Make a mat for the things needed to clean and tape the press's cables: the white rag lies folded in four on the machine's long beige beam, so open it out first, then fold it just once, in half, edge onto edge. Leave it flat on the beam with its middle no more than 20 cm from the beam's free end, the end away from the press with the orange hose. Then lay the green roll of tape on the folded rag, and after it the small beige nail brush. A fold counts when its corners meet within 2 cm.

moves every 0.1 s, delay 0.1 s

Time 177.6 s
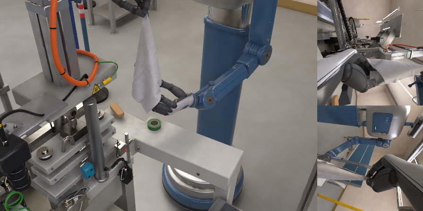C538 R486632557562550439572496570000t522567673i531581679m506566675r482570673l461573655e427641672 L496713557419444518529489595025t521457677i530410678m506410678r482410673l461408655e627730655

hold
hold
L503499499t500498500i500502500m500503500r500503500l500502500
L505498497t500497499m500501499r500505500l500504500
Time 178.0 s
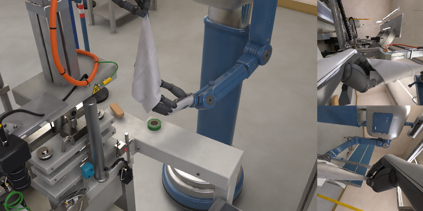C538 R486632557562550439572496570000t522567673i531581679m506566675r482570673l461573655e427641672 L496713557419444518529489595025t521457677i530410678m506410678r482410673l461408655e627730655

L505498497t501486496i500507498m500504498r500506500l500506500
Lt500498500i500503500m500503500r500502500l500502500
Lt500500501i500504500m500503501r500503500l500503500
Lt499503502m500503501
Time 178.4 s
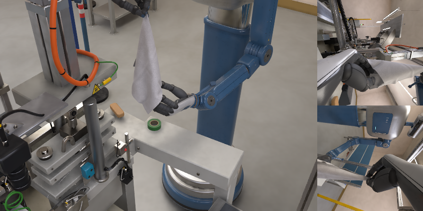C538 R486632557562550439572496570000t522567673i531581679m506566675r482570673l461573655e427641672 L497713556419444518529489595011t522448674i530416677m506414677r482416673l461413655e627730655

Lt500498501i500503500m500503500
Lt501494498i500503499m500502499r500503500l500503500
Lt502483494i499509497m500505498r500505500l500505500
Lt500499500i500501500m500503500r500501500l500502500
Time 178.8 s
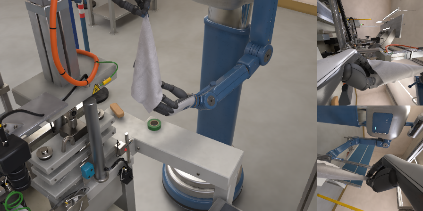C538 R486632557562550439572496570000t522567673i531581679m506566675r482570673l461573655e427641672 L497713556419444518529489595010t522449676i530418678m506417678r482418673l461415655e627730655

Lt499503502i500501501m500503501r500503500l500503500
Lt499510503i500495501m500503501r500505500l500505500
Lm500504500
Lm500505500r500506499l501506500
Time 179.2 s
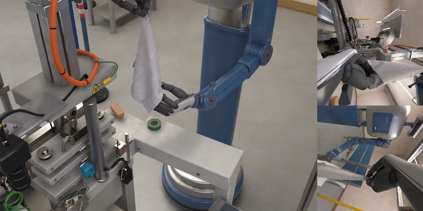C538 R486632557562550439572496570000t522567673i531581679m506566675r482570673l461573655e427641672 L497713556419444518529489595005t521448676i530420678m506422678r482422673l460420655e627730655

Lm500505500r500505499l501505500
Li500499501m500505500r500504500
Lt500496499i500499500m500500499r500498500l500499500
Lt502483495i500507498m500503498l500497500
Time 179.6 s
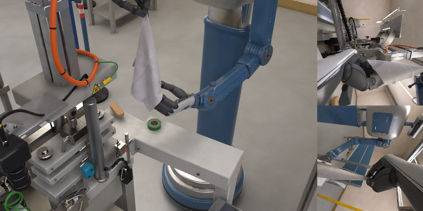C538 R486632557562550439572496570000t522567673i531581679m506566675r482570673l461573655e427641672 L497713556419444518529489595009t521452677i529416678m506428678r482429672l461426655e627730655

Lt500497500i500502500m500501500r500501500l500501500
Lt500499501i500503501m500503501
Lt499502502i500501501
Lt500497501i500505500
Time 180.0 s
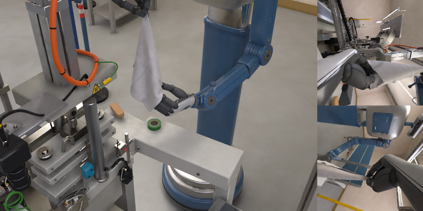C538 R486632557562550439572496570000t522567673i531581679m506566675r482570673l461573655e427641672 L497713556419444518529489595000t522446676i529419678m506429678r482429673l461426655e627730655

Lt500496500i500506500
Lt500495500
Lt500494500i500506500
Li500507499
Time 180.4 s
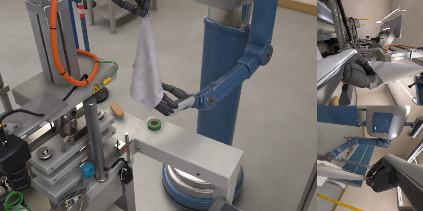C538 R486632557562550439572496570000t522567673i531581679m506566675r482570673l461573655e427641672 L497713556419444518529489595000t522444677i530424679m506430678r482430673l461427655e627730655

hold
Lt501481494i499512496m501505498
Lt503467487i498519493m501508496
Lt504459482i498523490m501510494
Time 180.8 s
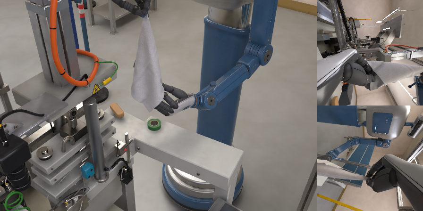C538 R486632557562550439572496570000t522567673i531581679m506566675r482570673l461573655e427641672 L497713556419444518529489595000t522444678i530425679m506430678r482430673l461427655e627730655

hold
Lt504464484i497518492
Li494516493
Lm501511495
